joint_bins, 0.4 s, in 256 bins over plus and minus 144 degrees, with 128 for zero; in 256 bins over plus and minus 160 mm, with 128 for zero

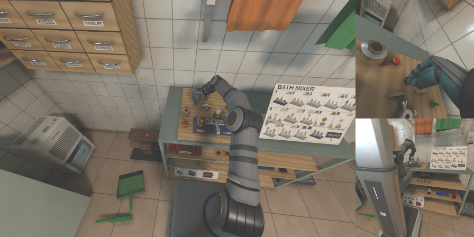R joints 9 59 22 52 14 49 -61, 655 104 814, -1 0 -100, 61 79 -1, 0, tips 14 32 105, 18 44 105, 3 43 106. Torso joints 438. Base. Camera 17 166 1405, 63 6 -77, 9 -100 0

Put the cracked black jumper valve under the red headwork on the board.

128 129 128 128 128 127 127 0 128 127 129 127 129 129 128 128 128 128 128 128 128
